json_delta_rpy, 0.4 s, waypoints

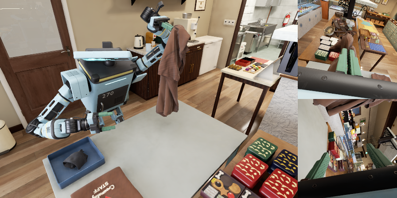R 438 -206 1079, 50 86 3, -1 -3 100, 87. L 463 207 1520, 96 0 -26, -1 -100 -1, 5. Base. Camera 1108 -527 1649, -64 57 -51, 66 75 0

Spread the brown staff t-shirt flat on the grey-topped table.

{"right": {"position": {"x": -0.4, "y": -0.2, "z": -0.3}}, "left": {"position": {"x": -0.1, "y": -0.1, "z": 0.2}, "rotation": {"roll": 0.0, "pitch": -0.1, "yaw": 0.0}}, "base": {"forward": -0.1, "left": 0.0, "turn_left": 0.0}}
